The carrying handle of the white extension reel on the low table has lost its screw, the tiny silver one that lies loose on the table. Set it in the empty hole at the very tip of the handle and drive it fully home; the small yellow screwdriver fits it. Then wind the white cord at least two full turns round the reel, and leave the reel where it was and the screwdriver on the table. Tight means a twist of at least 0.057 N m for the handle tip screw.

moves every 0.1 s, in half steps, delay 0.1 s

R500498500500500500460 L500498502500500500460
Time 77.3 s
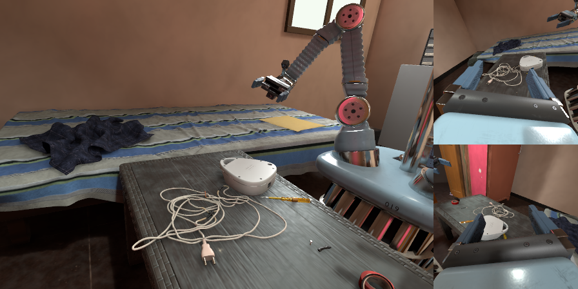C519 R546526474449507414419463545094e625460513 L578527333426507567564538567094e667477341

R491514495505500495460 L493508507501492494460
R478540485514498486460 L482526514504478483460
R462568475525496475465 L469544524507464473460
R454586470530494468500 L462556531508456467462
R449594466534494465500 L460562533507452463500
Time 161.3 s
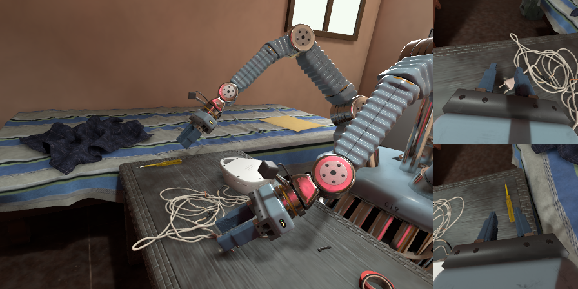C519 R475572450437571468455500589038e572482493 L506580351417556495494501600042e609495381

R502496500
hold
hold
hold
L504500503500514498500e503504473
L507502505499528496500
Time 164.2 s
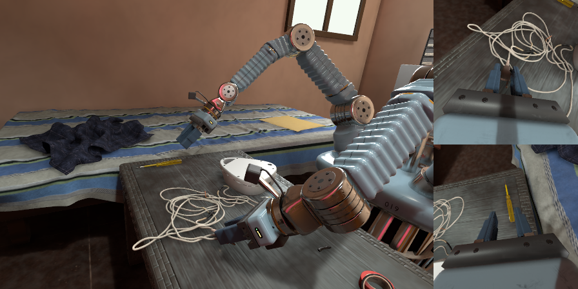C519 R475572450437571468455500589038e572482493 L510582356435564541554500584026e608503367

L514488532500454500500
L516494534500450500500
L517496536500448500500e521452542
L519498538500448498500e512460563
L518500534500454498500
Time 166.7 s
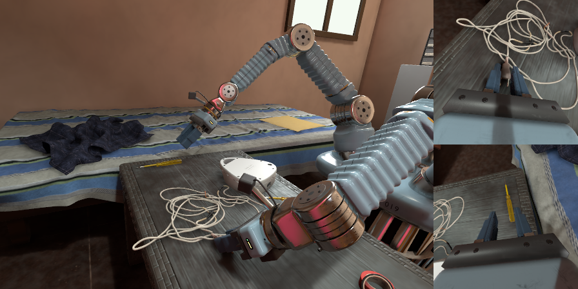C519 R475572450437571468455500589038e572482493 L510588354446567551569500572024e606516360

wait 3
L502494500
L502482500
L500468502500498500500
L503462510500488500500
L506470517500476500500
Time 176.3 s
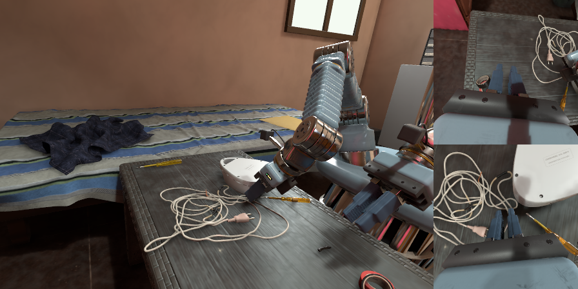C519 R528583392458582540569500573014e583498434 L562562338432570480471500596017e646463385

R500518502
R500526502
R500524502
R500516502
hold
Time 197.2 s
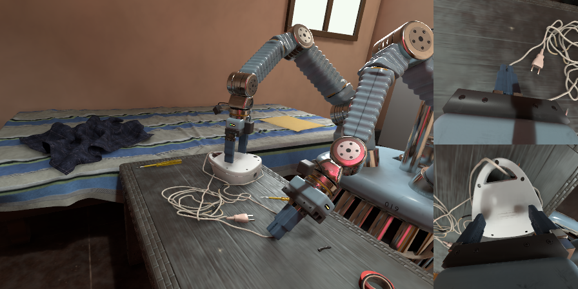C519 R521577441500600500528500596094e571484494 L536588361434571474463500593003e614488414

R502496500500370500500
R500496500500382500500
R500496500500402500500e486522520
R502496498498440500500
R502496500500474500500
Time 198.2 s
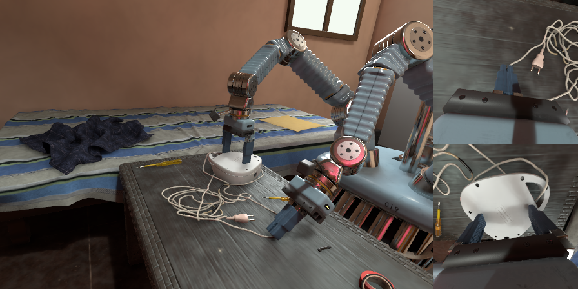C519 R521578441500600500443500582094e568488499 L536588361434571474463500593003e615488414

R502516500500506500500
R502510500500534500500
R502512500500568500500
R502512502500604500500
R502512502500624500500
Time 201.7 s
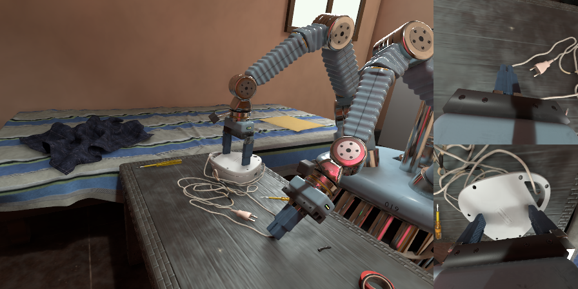C519 R521577441500600500445500583094e587475458 L536588361434571474463500593003e614488414

hold
hold
R502494500500470500500
R502492500500434500500
R500494500500402500500
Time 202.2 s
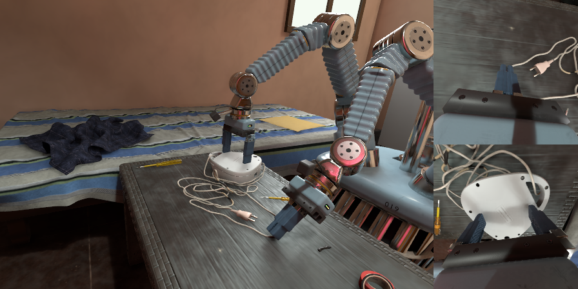C519 R522576441500600500431500572094e587475460 L536588361434571474463500593003e614488414

R500496500500384500500
R500498500500378500500
R502498500498374500500
R502496500498374500500
R502496500500376500500
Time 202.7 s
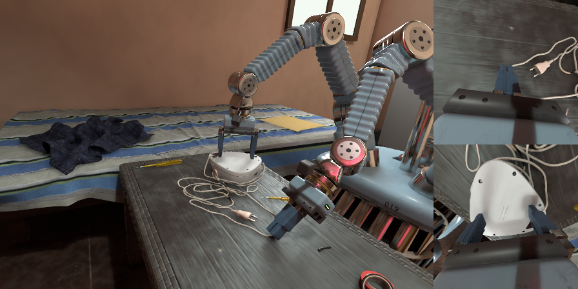C519 R522576441500600500402500481094e583474469 L536588361434571474463500593003e614488414

R500496500500376502500
R500498500500374502500
R502498500500374500500
R502498500500374500500
R502498500500376500500
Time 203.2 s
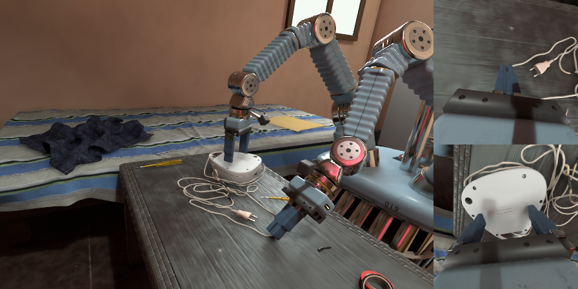C519 R521576441500600500466500406094e580475476 L536588361434571474463500593003e614488414

R500498500500376500500
R502496500500374500500
R500496500500376500500
R502498500500376500500
R500498500500376500500
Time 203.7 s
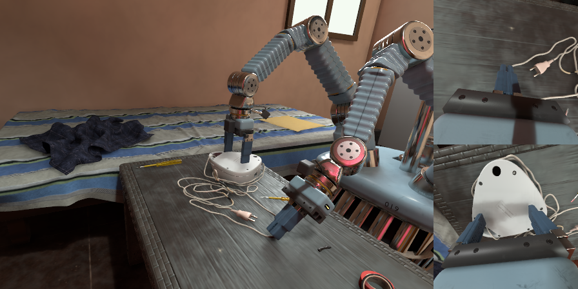C519 R521577441500600500563500422094e577477483 L536588361434571474463500593003e614488414

R502498500500374500500
R502498500500374502500
R502498500500374502500
R502496500500376500500
R500496500500374500500
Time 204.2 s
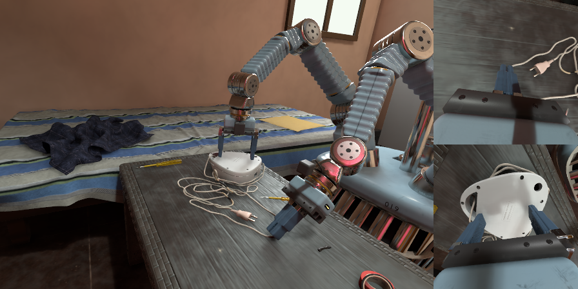C519 R522577441500600500599500514094e574479488 L536588361434571474463500593003e614488414

R500498500500374500500
R500498500500374502500
R502498500500374500500
R502496500500374500500
R502498500500376500500
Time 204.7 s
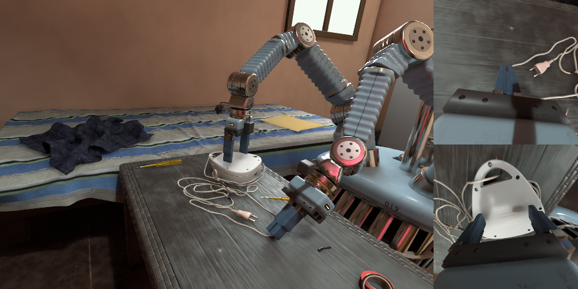C519 R521577441500600500529500596094e572483493 L536588361434571474463500593003e614488414

R502496500500374502500
R502498500500376500500
R500496500500388500500e485522522
R500498500500406500500
R502496500498442500500
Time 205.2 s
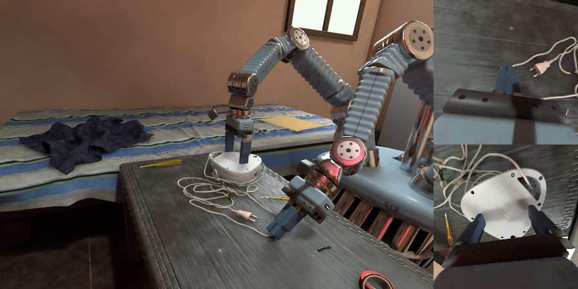C519 R521577441500600500447500585094e569487498 L536588361434571474463500593003e614488414

hold
R502496500500496500500
hold
hold
R500504498
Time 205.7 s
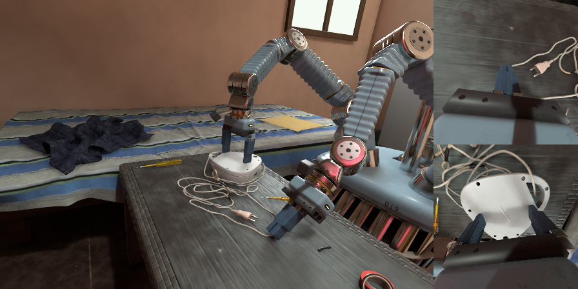C519 R522577441500600500438500579094e568487499 L536588361434571474463500593003e614488414

R500512498
R502518500
R502518500500504500500
R502512500500532500500
R502512500500566500500
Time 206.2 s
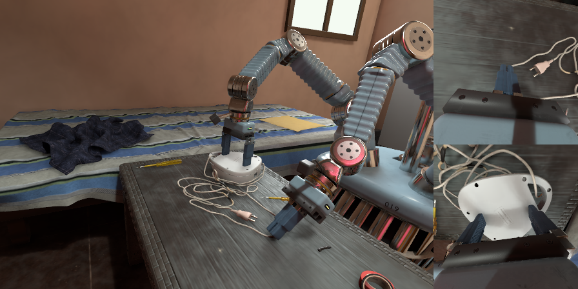C519 R521579441500600500448500585094e568488498 L536588361434571474463500593003e614488414

R502512502500598500500
R502512502500616500500
R502512502500626500500
R502512502500630500500
R502512504500628500500
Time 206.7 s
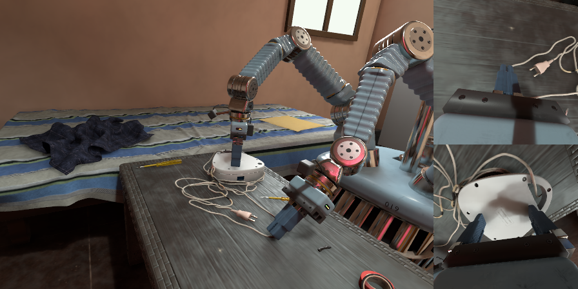C519 R521579441500600500529500596094e570484493 L536588361434571474463500593003e614488414

R502512504500628500500
R502512502500628500500
R502512502500630500500
R502512502500630500500
R502512502500630500500
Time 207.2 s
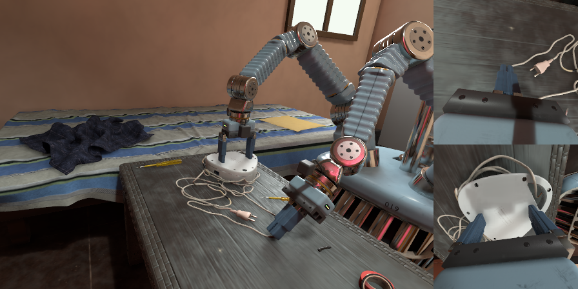C519 R521579441500600500597500524094e573481488 L536588361434571474463500593003e614488414

R502512502500628500500
R502512502500628500500
R504512501500628500500
R504512501500628500500
R502512502500628500500
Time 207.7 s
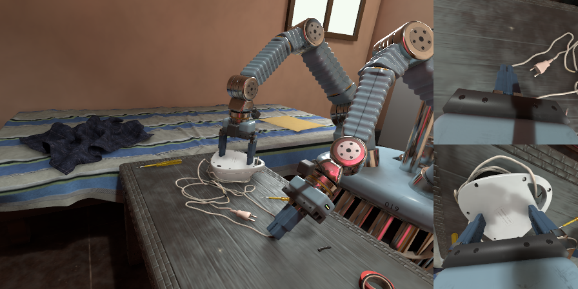C519 R521579441500600500571500429094e576478482 L536588361434571474463500593003e614488414

R502512502500628500500
R502512502500628500500
R502512500500630500500
R502512500500630500500
R502512502500628500500
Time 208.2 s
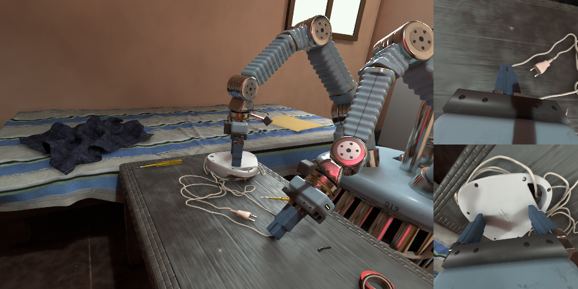C519 R521579441500600500476500403094e579476475 L536588361434571474463500593003e614488414

R502512502500614500500
R502512502500596500500
R502512502500560500500
R502512502500528500500
hold
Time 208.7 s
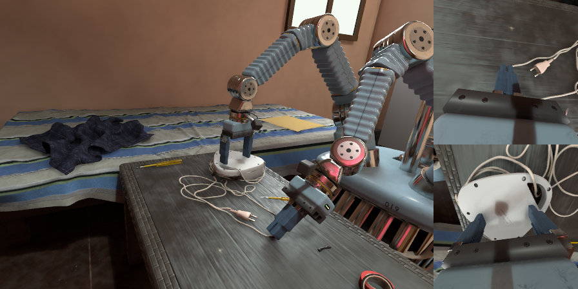C519 R521579441500600500422500437094e581476470 L536588361434571474463500593003e614488414

R502512502
hold
R504512501500514500500
R504512499500534500500
R507512495500554500500
R510512487500570500500
R514512482500578500500
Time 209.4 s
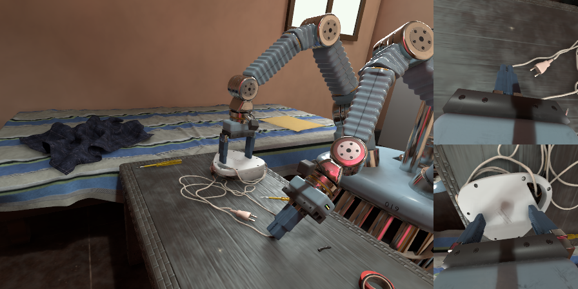C519 R522579440500600500410500456094e583475468 L536588361434571474463500593003e614488414

R517512476500582500500
R520512471500584500500
R524512469500582500500e515504462
R524512467500582500500
R522512469500582500500
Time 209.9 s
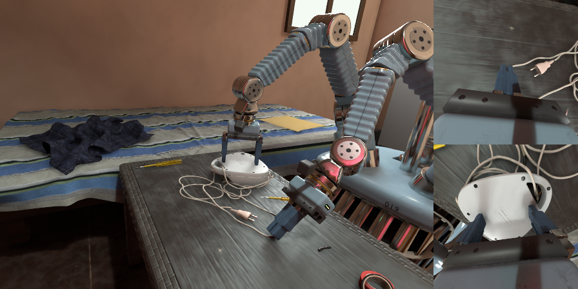C519 R526579434500600500402500520094e587475459 L536588361434571474463500593003e614488414

R520512469500582500500
R519512473500582500500
R516512480500578500500
R511512489500568500500e519512457
R507512495500550500500e515512462
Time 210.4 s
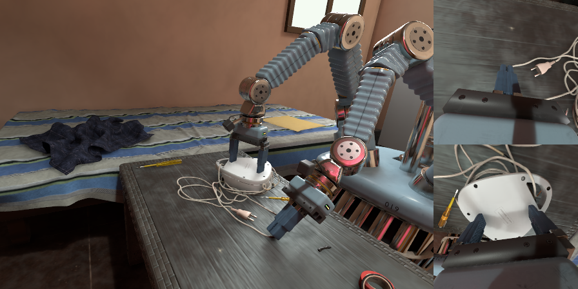C519 R529579428500600500438500578094e592476450 L536588361434571474463500593003e614488414

R506512499500528500500e509510473
hold
R502512502
hold
R502508502 L500498500500500500526
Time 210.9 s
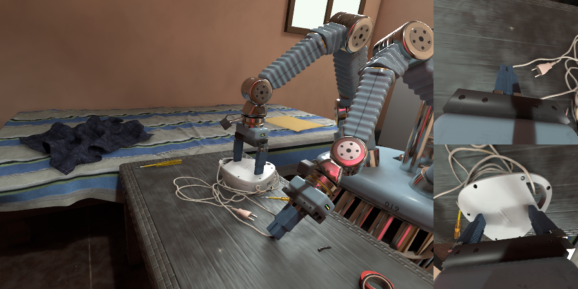C519 R530579428500600500447500585094e594477447 L536588361434571474463500593003e614488414

R502490502e507500493
R504468503498502502500e525492491
R513442506493502511500e553470501 L502498498
R524428513487502522500e576448527 L502494498
R539426521480500533500e596430556 L502478500
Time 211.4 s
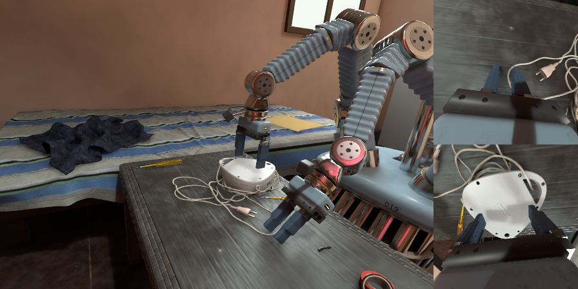C519 R532569429491599494448500585094e603472448 L536588361435571474463500593029e615488414

R548430528477500541500e611428577 L502458502
R554432529474500546500e615434592 L513440504500502500500
R552434530474500546500e613448598 L529434508502502498500
R546442526477500539500e595466595 L550432514506504497500
R537454521484500532500e573480581 L565434518509506495500
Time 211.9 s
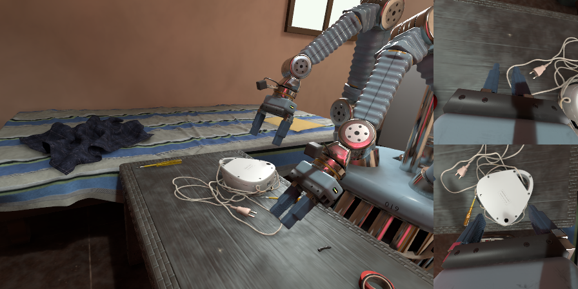C519 R543555436460589476448500585094e629457470 L541575362435572476464499593029e625476409

R524472511490500519500 L573436521509506495500
L573436521509506495500
L567444520507506495500
L554456513507504495500
L531474508
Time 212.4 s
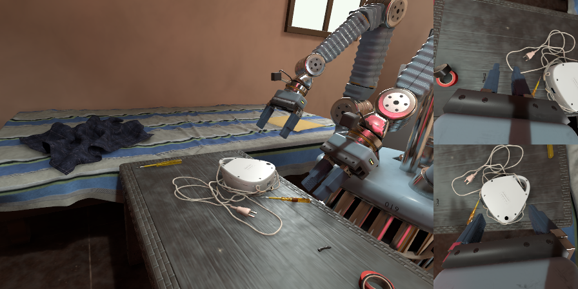C519 R546552437453584472448499585094e634456477 L557562367437576484469494595029e648461394

hold
R500498502
L502498500
hold
hold
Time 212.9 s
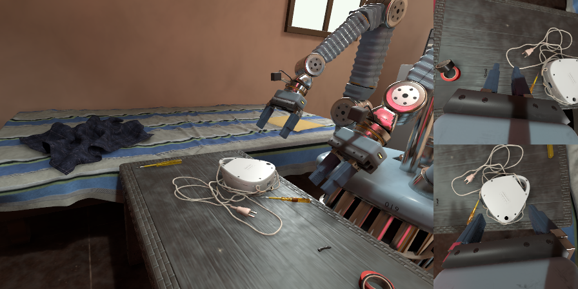C519 R546552437453584472448499585094e634456477 L558561367437576485469493595029e651461391

hold
hold
hold
hold
hold
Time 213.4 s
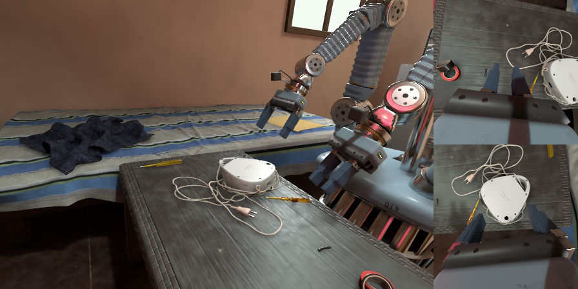C519 R546552437453584472448499585094e634456477 L558561367437576485469493595029e651461391

hold
hold
hold
hold
hold
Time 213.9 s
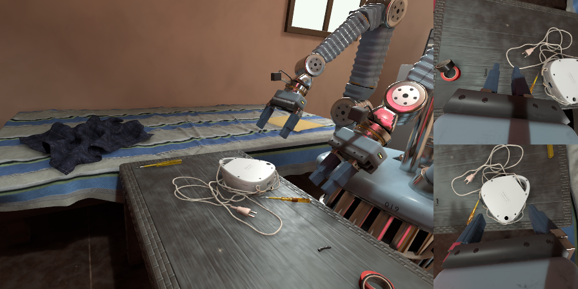C519 R546552437453584472448499585094e634456477 L558561367437576485469493595029e651461391

done
